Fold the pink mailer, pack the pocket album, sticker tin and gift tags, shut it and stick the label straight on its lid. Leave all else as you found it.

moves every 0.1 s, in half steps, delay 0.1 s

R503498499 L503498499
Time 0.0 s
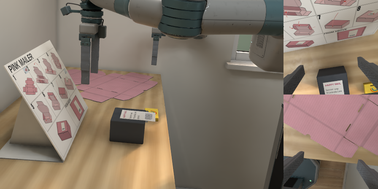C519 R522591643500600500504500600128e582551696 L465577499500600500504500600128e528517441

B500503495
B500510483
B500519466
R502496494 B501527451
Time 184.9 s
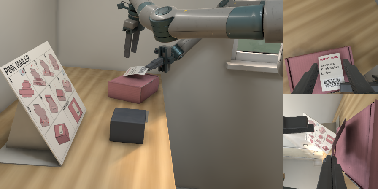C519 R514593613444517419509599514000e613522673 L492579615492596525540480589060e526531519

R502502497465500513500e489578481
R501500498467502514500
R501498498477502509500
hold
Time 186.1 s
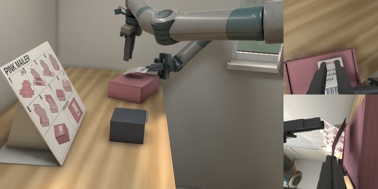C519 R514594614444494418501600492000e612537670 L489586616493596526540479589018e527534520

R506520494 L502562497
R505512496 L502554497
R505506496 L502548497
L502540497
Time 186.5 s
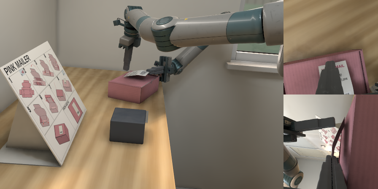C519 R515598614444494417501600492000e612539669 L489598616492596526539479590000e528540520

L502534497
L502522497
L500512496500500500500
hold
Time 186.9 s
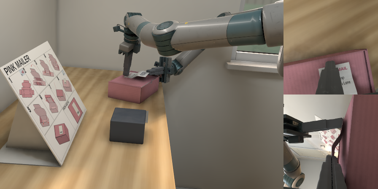C519 R515598613444494417501600492000e612540669 L489604616492596526539479589000e529543520

hold
R504490498508498498513
R504486498514498497500
R501490498513500494500
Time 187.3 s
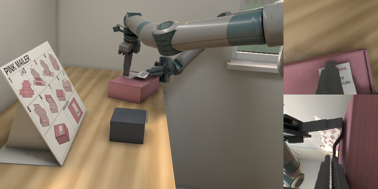C519 R515598613444495417501600493013e612539669 L489604617492596526540479589000e529543521

R502494501507500497500
R510498514
R519498529
R528498542
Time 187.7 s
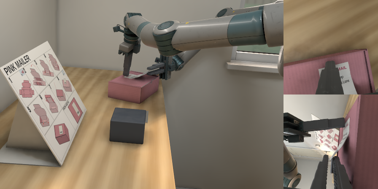C519 R516597614444501417504600499013e613534671 L489604617492596526540479589000e529543521

R535492549500500500527 L500506496
R540468556 L504488493
R545440562 L511470490
R548420566e561456535 L535470482
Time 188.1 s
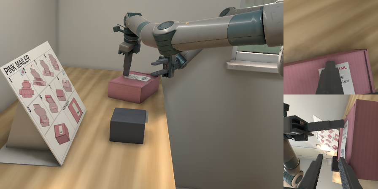C519 R521595623444501417504600499040e619533674 L489604616492596526540479589000e529543521

R548414562 L557482475
R534438543 L551512476
L529530485
R503490502500498500500 L509530494
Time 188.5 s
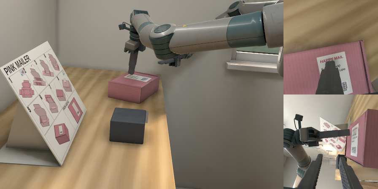C519 R529582634444501417504600499040e630524680 L496601613491596526540479589000e527546514

L501512498
L504486498
L510472495
L530472486e491492485
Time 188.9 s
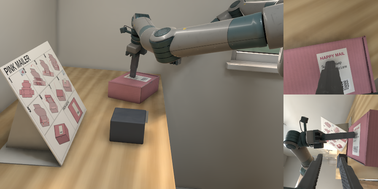C519 R529581635444501417504600499040e630523680 L497604613492596526539479590000e527548514

L547486478
L542512479
L525530487
L508528495
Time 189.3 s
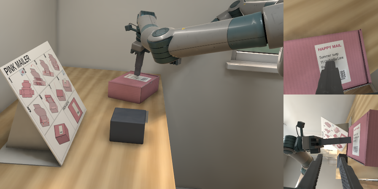C519 R530581635444501417504600499040e630523680 L503601611491596526540479589000e525548510

L501512498
L504486498
L510470495
L528472487
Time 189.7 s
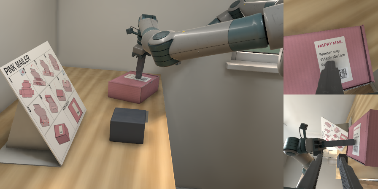C519 R530581635444501417504600499040e630523680 L504604610492596526539479590000e526550509

L542486479
L538514482
L521528490
L508528495
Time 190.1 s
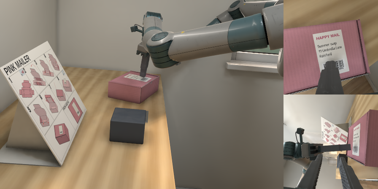C519 R530581634444501417504600499040e630523680 L509602608492596526539479589000e525551507

hold
hold
R501482498500500500540 L501476498
R501466498500500500540 L497446493498500499540
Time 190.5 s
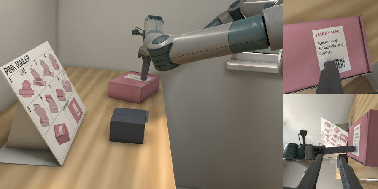C519 R530581634444501417504600499040e630523680 L510605608492596526539479590000e526553506

R501452498500500500535 L481412471493500500540
R503450495 L463394443484498499540e473422497
R502450497 L449388424478498500540e471408493
R502452497 L443386418477498499540
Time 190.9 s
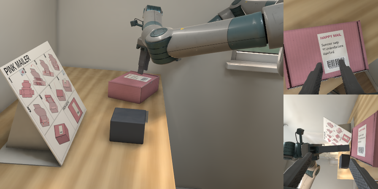C519 R530575635444501417504600499090e633519681 L507593604492597522539483590040e523545506

R501466498 L443386418475498498532
L445392422475496498500e483394496
L464424446e488414497
R502498497 L482460469
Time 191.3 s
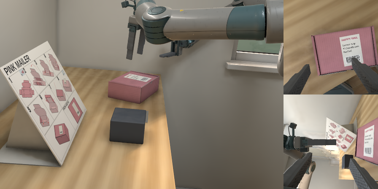C519 R529569635444501417504600499090e635516682 L497573590492599508538496593100e518528504

L498488489497500501500
hold
hold
hold
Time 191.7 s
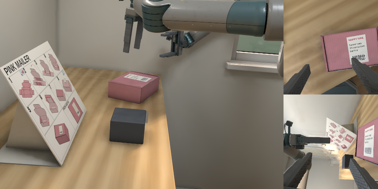C519 R530569635444501417504600499090e635516682 L494568587492600504537499593100e517522503

hold
hold
hold
hold
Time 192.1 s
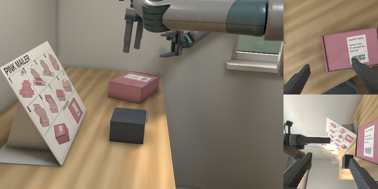C519 R530569635444501417504600499090e635516682 L494568587492600504537500593100e517522503

hold
hold
hold
hold
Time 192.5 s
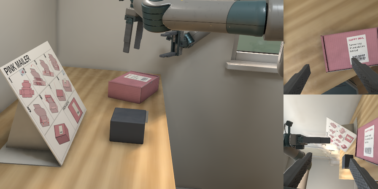C519 R530569635444501417504600499090e635516682 L494568587492600504537500593100e517522503

done
